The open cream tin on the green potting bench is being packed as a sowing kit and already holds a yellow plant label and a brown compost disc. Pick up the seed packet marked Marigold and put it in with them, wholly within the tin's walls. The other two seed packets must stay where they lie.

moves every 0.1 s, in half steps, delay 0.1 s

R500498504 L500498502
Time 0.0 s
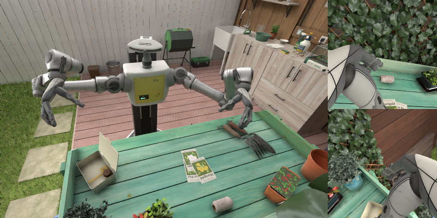C540 R410612372564568463439515422104t509490633i525612635m507613635r489613631e336633446 L582624389435565461450501586104t509510633i525388635m506387635r489387631e618667477

R500496504 L500496502
R500488502e500486500 L500488504e500490498
R500476502e500474500 L502476504e500478500
R500464504e500464500 L502464504e498468500
R500456504e500454500 L500456504e498460498
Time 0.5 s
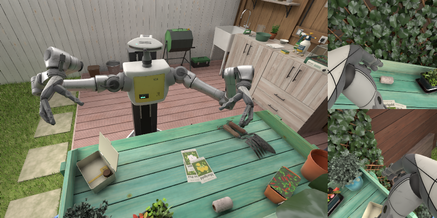C540 R411609372564568463439515422104t509490633i525612635m507613635r489613631e336630446 L582621389435565461450501586104t509510633i525388635m506387635r489387631e618664477

R500448504e500446502 L500448502e500452496
R500446504e500444504 L500446502e500450496
R500448502e500446504 L500450502e500452496
R500456502e500456502 L500458504e500460498
R500462504e500462500 L500462504e498466498
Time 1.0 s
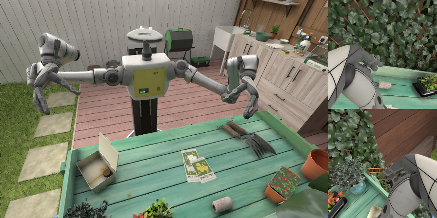C540 R410596372564568463439515422104t509490633i525612635m507613635r489613631e336617447 L582608389435565461450501586104t509510633i525388635m506387635r489387631e618652477

R500460504e500458500 L500458502e498462498
R500456504e500454500 L500456502e498458500
R500456504e500454500 L500456504e500458500
R500456502e500454500 L500454504e500458498
R500458502e500456500 L502458502e498460498
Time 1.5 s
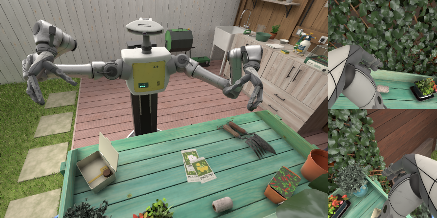C540 R410585372564568463439515422104t509490633i525612635m507613635r489613631e336606447 L582597389435565461450501586104t509510633i525388635m506387635r489387631e618641477

R500454504e500452502 L502456502e498458498
R500452504e500450502 L500454504e500456498
R500458504e500456500 L500458504e500460498
R502460504e500460500 L500460504e498462498
R502458502e500456500 L500458502e498460498
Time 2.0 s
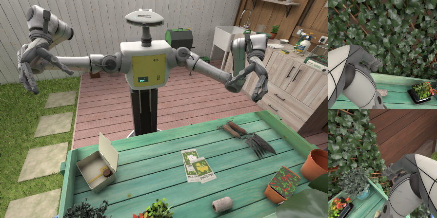C540 R410573372564568463439515422104t509490633i525612635m507613635r489613631e336595447 L582585389435565461450501586104t509510633i525388635m506387635r489387631e618629477

R500456502e500454502 L500456502e498458498
R500458504e500458502 L500458504e498460500
R500464504e500464498 L500464504e498466502
R500474504e500474498 L500474504e498474502
R500486504 L502488502
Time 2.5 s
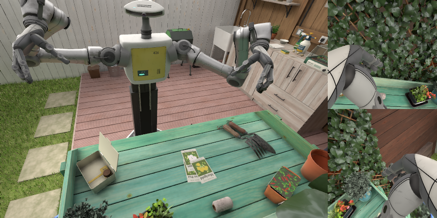C540 R411563372564568463439515422104t509490633i525612635m507613635r489613631e336584446 L582575389435565461450501586104t509510633i525388635m507387635r489387631e618619477

L502496502
hold
hold
hold
Li500499500
R500498504 Lt502485504i501493497m500495500r500499500
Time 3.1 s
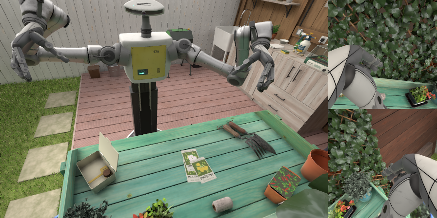C540 R411562372564568463439515422104t509490633i525612635m507613635r489613631e336583446 L582574389435565461450501586104t509510633i525387635m506387635r489387631e618617477

Lt507453504i502476488m500484497r499490497
Lt514419491i503465478m499469492r497482493
Lt518409470i503466473m498461483r494467482
Lt514434465m498467479r494474483
Lt508466474i501491490m499483485r496485489
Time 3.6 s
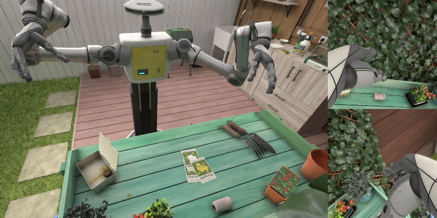C540 R411562372564568463439515422104t509490633i525612635m507613635r489613631e336583446 L582574389435565461450501586051t525417620i528352612m505347622r484358618e618617477

Lm500492492r498490490
Li500496495
L498504504
L494526502502504496500t500499499
L490552502504508490500i501497496m500500499
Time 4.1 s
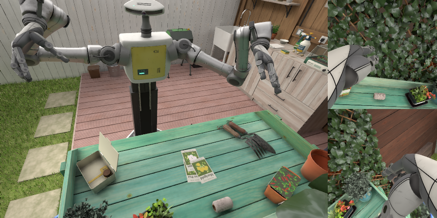C540 R410562372564568463439515422104t509490633i525612635m507613635r489613631e336583446 L582575389435565461450501586039t530396602i528348609m505334610r481344605e618618477

L484576502504512486500
L480596502506516484500m500500499
L480604500508516484500
L480608500508516482500
L480608500506518482500
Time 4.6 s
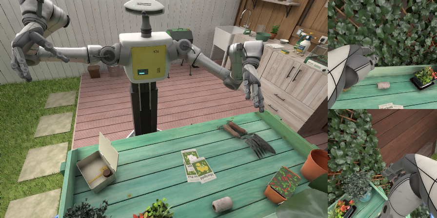C540 R411562372564568463439515422104t509490633i525612635m507613635r489613631e336583446 L578599389441576473461502592038t530395601i529348609m505334610r481344605e617628482

L478608500508518482500
L478608500508516482500
L480608500508516482500
L482606498506518482500e480540510
L482606498506518482500
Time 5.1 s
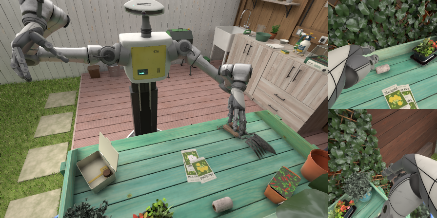C540 R410562372564568463439515422104t509490633i525612635m507613635r489613631e336583446 L572629389451587487477501597038t530395601i529348609m505334610r481344605e615639488

L480606498508516480500
L480606496508516480500
L480604494506516482500
L478602496506514484500
L472602494506512486500
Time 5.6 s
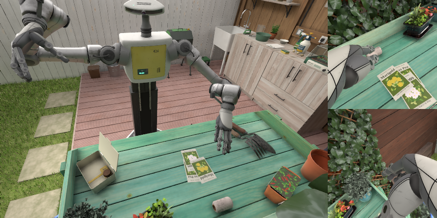C540 R410562372564568463439515422104t509490633i525612635m507613635r489613631e336583446 L567659388466594500493497600038t530395601i529348609m505334610r481344605e610648489

L468598493504512488500
L464594491502510490500
L466586491502508490500
L472568492502506492500
L482546496
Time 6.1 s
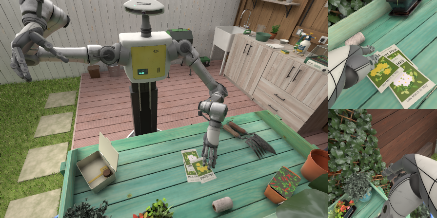C540 R410562372564568463439515422104t509490633i525612635m507613635r489613631e336583446 L559684385476597507502493600038t530395601i529348609m505334610r481344605e602657488

L492522500
hold
hold
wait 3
L502496504
hold
